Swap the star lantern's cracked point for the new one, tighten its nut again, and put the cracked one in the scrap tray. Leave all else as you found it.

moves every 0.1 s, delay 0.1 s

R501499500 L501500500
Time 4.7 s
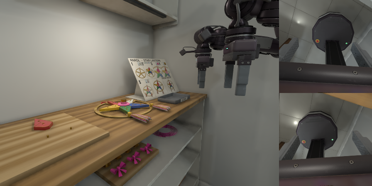C511 R573524415500600500531500595110e662482412 L569518350500600500531500595110e633478288

B502502496
B507508486
R500500499 B514517473
L498500498 B521525461
B527531450
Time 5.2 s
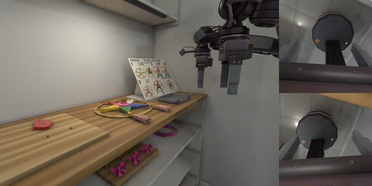C511 R572524416500600500537501593110e660482409 L564518352500600500537500593110e626478286

B533536441
B537540433
B539542429
B540543427
B540543428
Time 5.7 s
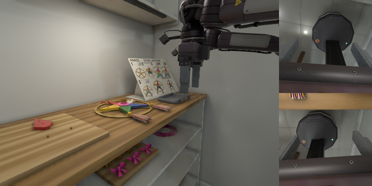C511 R562524419500600500558500581110e648482391 L538518358500600500558500581110e586478280

B538541431
B534538437
B530534445
B524527455
B518520466
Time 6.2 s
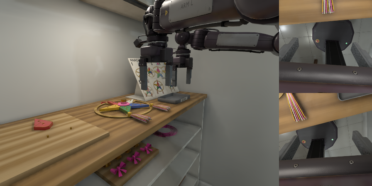C511 R553524425500600500576500565110e630482377 L516518372500600500576500565110e542478285

B511513478
hold
hold
hold
hold
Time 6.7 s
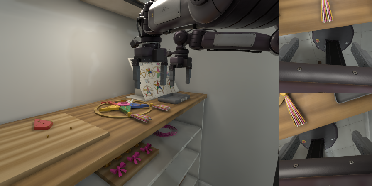C511 R553524427500600500580500560110e625482373 L513518375500600500580500560110e530477288

hold
hold
hold
hold
hold
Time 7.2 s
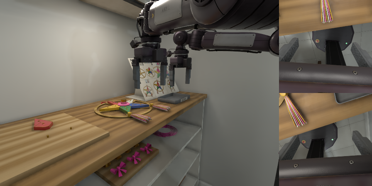C511 R552524427500600500580500560110e625482374 L512518376500600500580500561110e531478288

L501500503502510504460
L499501508505522508460
L497502513506533512460
L497503517506542516460
L497503518505546518460
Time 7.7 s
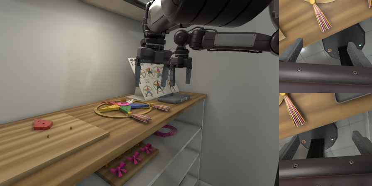C511 R553524427500600500580500560110e625482374 L512519380487599509596510526086e521477286

L498502518503547519460
L498501517500547520500
L497502517497547521500
L496502518494548522500
L495501518492548522500
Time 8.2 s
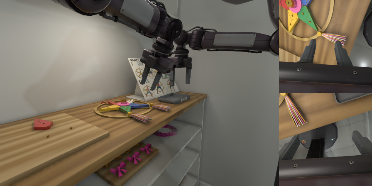C511 R552524427500600500580500560110e625482374 L509520390468590531569544443038e483469297

L494501518490547521500
L493501517489547521500
L493501517488547521500
L490500518486547522500
L489500518484547521500
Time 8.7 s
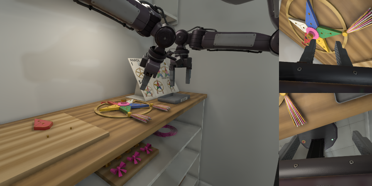C511 R553524427500600500580500560110e625482374 L505521400466583544476537410038e463453321

L488500518483547520500e486462535
L487499518483547520500e489460532
L486498518482547519500
L486498518481546517500
L486498518481547516500
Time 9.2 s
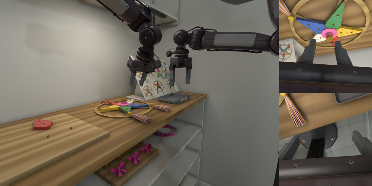C511 R553524427500600500580500560110e625482374 L497521411474587543407490464038e456432339

L485497517481548514500
L485496518480548512500
L486496518480549510500
L487496517480550507500
L487496516481550505500
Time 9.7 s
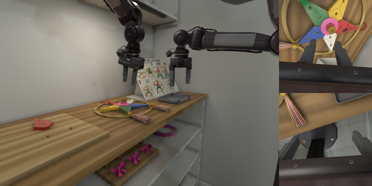C511 R553524427500600500580500560110e625482373 L488520421486595526424473559038e457417351

L488495516482549502500
L489495514484545499500e520484529
L491495512488539498500
L494496508492529498500
L496497505494519498500
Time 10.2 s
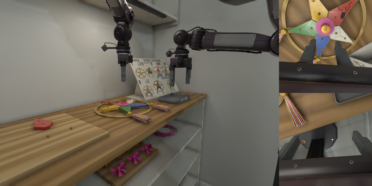C511 R553524427500600500580500560110e625482373 L482518429498600504496496600038e466408365

L498498501497509499500
hold
L501500498500500500500
hold
L501502499
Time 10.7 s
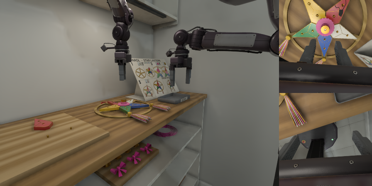C511 R553524427500600500580500560110e625482373 L481518430500600500508500600038e469407369

L500515499
L500529498
L501537498
L501539499
L501539499
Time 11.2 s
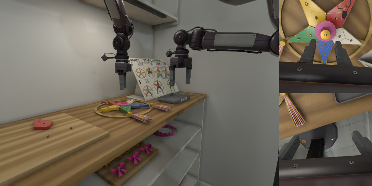C511 R553524427500600500580500560110e625482373 L481531430500600500508500600038e472414371

L501534499
L501523499
L500510499
L500502499
L500500498
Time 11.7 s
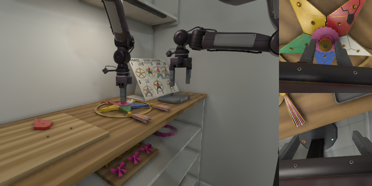C511 R553524427500600500580500560110e625482373 L481545430500600500508500600038e477425373

L501500498500500500461
hold
L500499499
hold
L500499499
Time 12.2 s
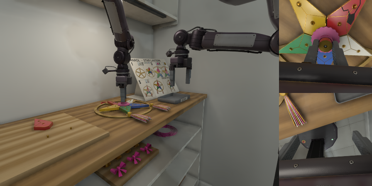C511 R553524427500600500580500560110e625482373 L481545430500600500508500600027e477426373

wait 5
L500498498
hold
hold
hold
L501500499
L501502499500499500500
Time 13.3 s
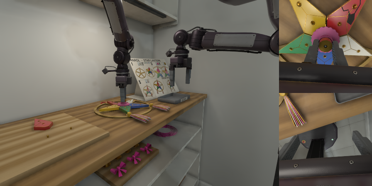C511 R553524427500600500580500560110e625482373 L481545430500600500508500600027e477425373

L501502499500494500500
R500500500 L501502499500486500500
L501502499500477500500
L501502499500473500500
L501502499500482500500
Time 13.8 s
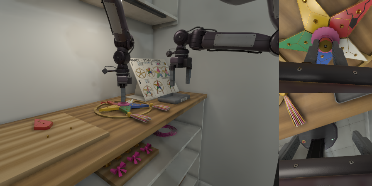C511 R553524427500600500580500560110e625482374 L481545430500600500488500599027e477427373

hold
hold
L501502499500479500500
L501501499501458500500
L501501499501450500500
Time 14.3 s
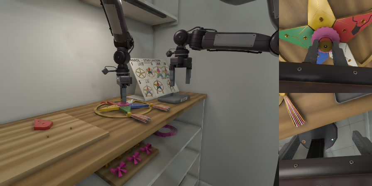C511 R553524427500600500580500560110e625482374 L481545430500600500461500592027e476429371

L501500499500447500500
L501500499501445500500
L501500498501445500500
L501500498500445500500
L502500498500446500500
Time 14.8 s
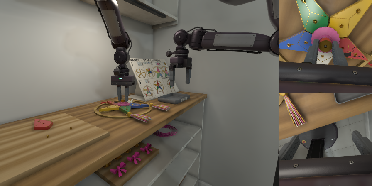C511 R553524427500600500580500560110e625482373 L481545430500600500401500516027e475436367

L502500498500446500500
L501500498500446500500
L501500499500445500500
L501500499500445500500
L501500499501446500500
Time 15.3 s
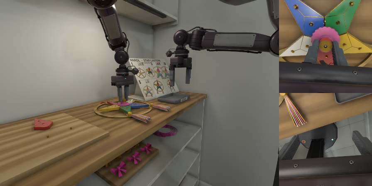C511 R553524427500600500580500560110e625482373 L481545430500600500437500422027e476443364

L501500499501446500500
L502500499500446500500
L502500499500446500500
L502500499501446500500
L501500499501446500500
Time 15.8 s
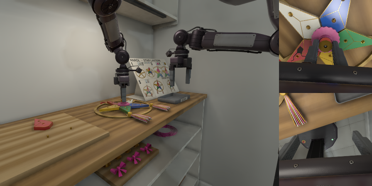C511 R553524427500600500580500560110e625482373 L481545430500600500536500407027e478449361

L501500499501446499500
L501500499501446500500
L502500499500446500500
L502500499500446500500
L502500499500446500500
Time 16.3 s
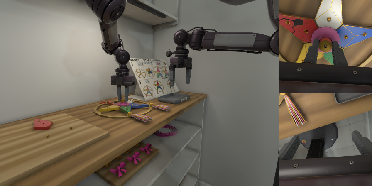C511 R553524427500600500580500560110e625482373 L481545430500600500599500484027e481455358

L501500500501446500500
L501500500501446500500
L502500500500446500500
L502500500500446500500e510507497
L501500499501447500500
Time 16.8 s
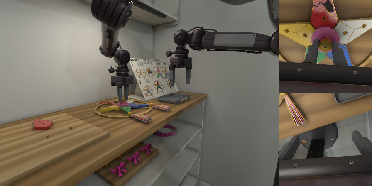C511 R553524427500600500580500560110e625482373 L481545430500600500563500577027e486461355

L501500499501450500500
L501499499501457500511
L502498499501474500500
hold
L501497500
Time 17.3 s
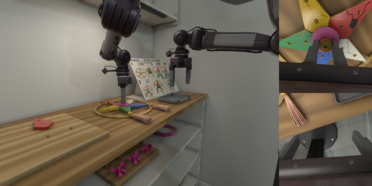C511 R553524427500600500580500560110e625482373 L481545430500600500486500599027e491466352

hold
L500499499500500500500
hold
hold
hold
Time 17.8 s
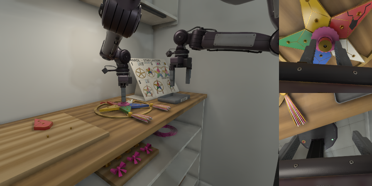C511 R553524427500600500580500560110e625482373 L481544430500600500485500599038e491466352

L501499499500520500500
L501499499500541500500
L500499499500550500500e485485508
L500499499500553500500
L500499498500554500500
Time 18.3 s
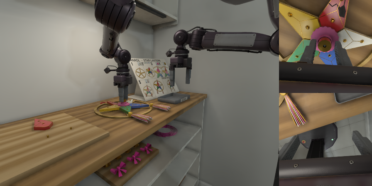C511 R553524427500600500580500560110e625482373 L481544430500600500545500589038e487463354

L501499499500554500500
L501498499500554500500
L501498499500554500500
L501499499500554500500
L501499499500553500500
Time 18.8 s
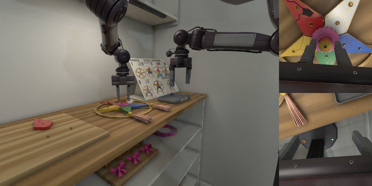C511 R553524427500600500580500560110e625482373 L481544430500600501600500505038e482457356

L500499499500553500500
L500499499500554500500
L501499498500554500500
L501499499500554501500
L501499499500554501500
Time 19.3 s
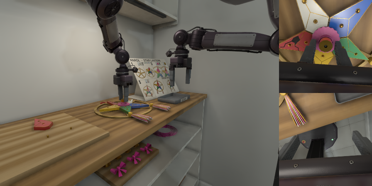C511 R553524427500600500580500560110e625482373 L481544430500600500555500417038e479451359

L501499499500554500500
L500499499500554500500
L500499499500554500500
L501499498500554500500
L501499499500554500500
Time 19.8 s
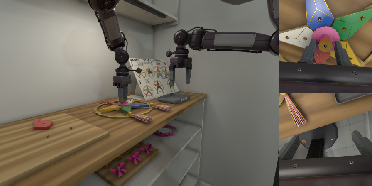C511 R553524427500600500580500560110e625482373 L481544430500600500456500410038e476446362

L501499499500554500500
L501499499500554500500
L501499499500554500500
L501499498500554500500e500485509
L501499499500554500500
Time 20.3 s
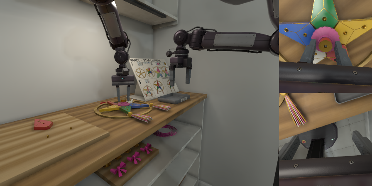C511 R553524427500600500580500560110e625482373 L481545430500600500400500493038e475439365

L500499499500554500500
L500499498500554500500
L501499498500554500500
L501499499500554500500
L501499499500553500500
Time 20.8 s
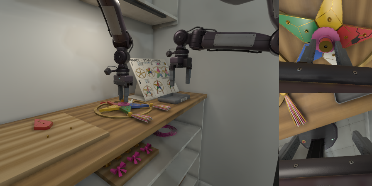C511 R553524427500600500580500560110e625482373 L481545430500600500444500583038e475431369

L500499499500549500500
L501499499500542500500
L500499499500525500500
L500499499500508500500
hold
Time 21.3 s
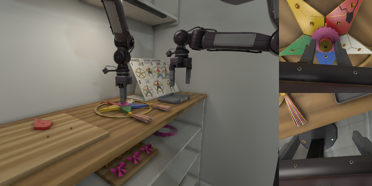C511 R553524427500600500580500560110e625482373 L481545430500600500512500599038e477425373

L501499498500500500462
hold
hold
hold
hold
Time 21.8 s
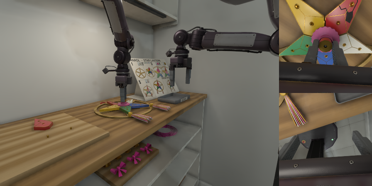C511 R553524427500600500580500560110e625482373 L481545430500600500513500599027e477425373

hold
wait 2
L501500499500480500500
L501500499500460500500
L500501499500451500500
L500501499501447500500
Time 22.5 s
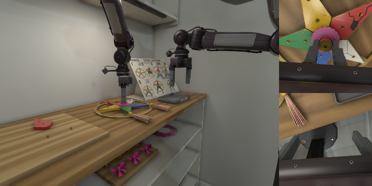C511 R553524427500600500580500560110e625482373 L481545430500600500474500596026e476428372

L500501499501446500500
L500501499500445500500
L500501499500445500500
L500501499501445500500
L500501499501445500500
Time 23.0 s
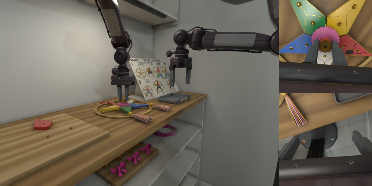C511 R553524427500600500580500560110e625482373 L481545430500600500403500526026e475435368

L501501499500446500500
L501501499500446500500
L501501499500445500500
L501501499500445500500
L501501499501446500500
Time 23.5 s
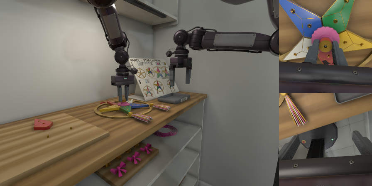C511 R553524427500600500580500560110e625482373 L481544430500600500429500429026e476442364

L501501499501446500500
L501501499500445500500
L501501499500445500500
L501501499500446500500
L501501499500446500500
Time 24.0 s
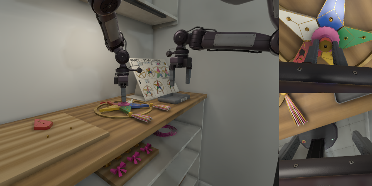C511 R553524427500600500580500560110e625482373 L481544430500600500525500403026e477448361

L501501499501445500500
L501501499501445500500
L501501499500445500500
L501501499500445500500
L501501499501446500500
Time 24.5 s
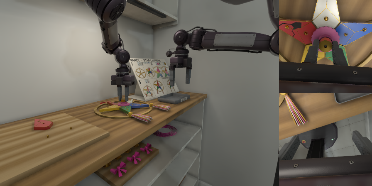C511 R553524427500600500580500560110e625482373 L481544430500600500596500474026e480454358

L501501499501446500500
L501501499500445500500
L501501499500445500500
L501501499500446500500
L501501499501446500500e509508497
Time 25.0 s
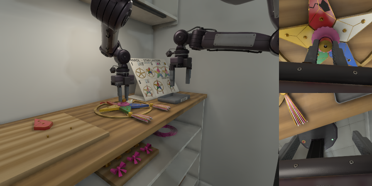C511 R553524427500600500580500560110e625482373 L481544430500600500564500577026e486461355

L501501499501446500500
L501501499500450500500
L501500499500458500512
L501499499501475500500
hold
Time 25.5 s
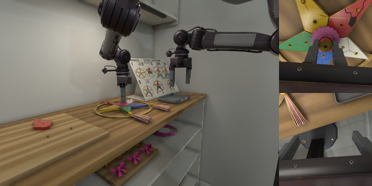C511 R553524427500600500580500560110e625481373 L481544430500600500491500600026e491465352

L501498499500499500500
hold
hold
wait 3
L501499499500520500500
L501499499500540500500
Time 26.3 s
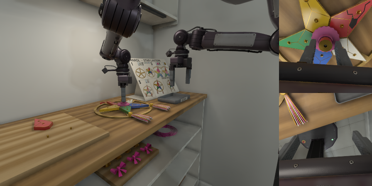C511 R553524427500600500580500560110e625481373 L481544430500600500488500599038e491466352

L500499499500549500500
L500499499500552500500
L500499499500553500500
L501499499500554500500
L501499498500554500500
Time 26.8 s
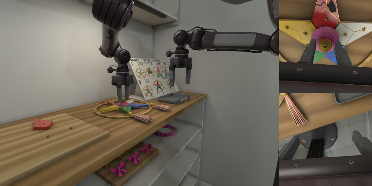C511 R553524427500600500580500560110e625481373 L481544430500600500571500570038e485461354

L501499498500554500500
L501498499500554500500
L500499499499554500500
L500499499500554500500
L501499500500554500500
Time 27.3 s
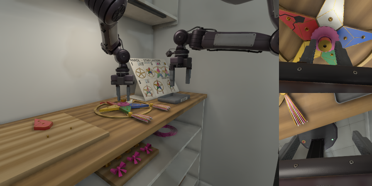C511 R553524427500600500580500560110e625481373 L481544429500600500597500474038e481455357

L501499499500554500500
L501499499500554500500
L501498499500554500500
L501498499500554500500
L500499498500554500500e495487508
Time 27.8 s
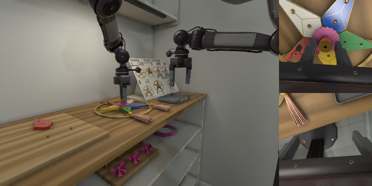C511 R553524427500600500580500560110e625481373 L481544430500600500526500403038e478449360

L500499499500554500500
L500499499500554500500
L501499499500554500500
L501499499501553500500
L501499499500554500500
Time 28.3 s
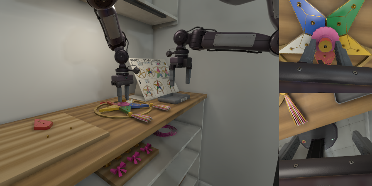C511 R553524427500600500580500560110e625482373 L481544430500600500429500429038e475443363

L500499498500554500500
L500498499500554500500
L501499499500554500500
L502499499500554500500
L501499499500554500500
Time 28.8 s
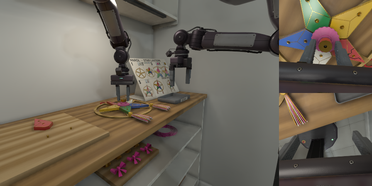C511 R553524427500600500580500560110e625482373 L481544430500600500403500526038e474436366

L500499499500554500500
L500499499500554500500
L501499499500553500500
L500499498500548500500
L500499498500541500500
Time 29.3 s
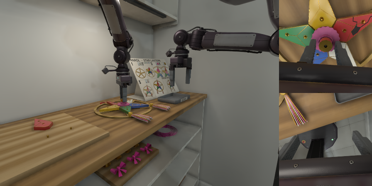C511 R553524427500600500580500560110e625482373 L481544430500600500473500596038e475429370

L501499499500524500500
L501499499
hold
L500499499500499500462
hold
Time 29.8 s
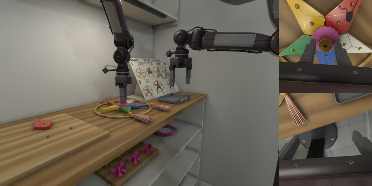C511 R553524427500600500580500560110e625482373 L481544430500600500512500599038e476426372

hold
hold
hold
hold
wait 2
L501500499500481500500
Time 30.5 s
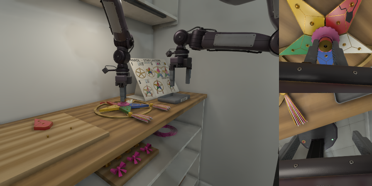C511 R553524427500600500580500560110e625482373 L481544430500600500512500599027e476426372

L501500499500461500500
L501501499500452500500
L500501498500448500500
L501501498501446500500
L501501498501445500500
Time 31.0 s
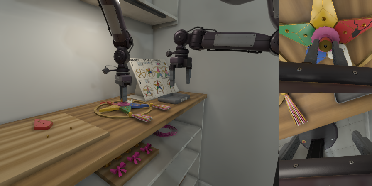C511 R553524427500600500580500560110e625482373 L481544430500600500446500584027e475431369

L501501499500445500500
L501501499500445500500
L501501499501445500500
L501501498501445500500
L501501498500445500500
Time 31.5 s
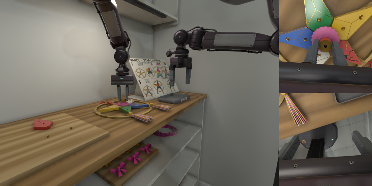C511 R553524427500600500580500560110e625482373 L481544430500600500400500496027e475438365

L501501498500445500500
L501501499500445500500
L501501499500445500500
L501501499501446500500
L501501499501446500500
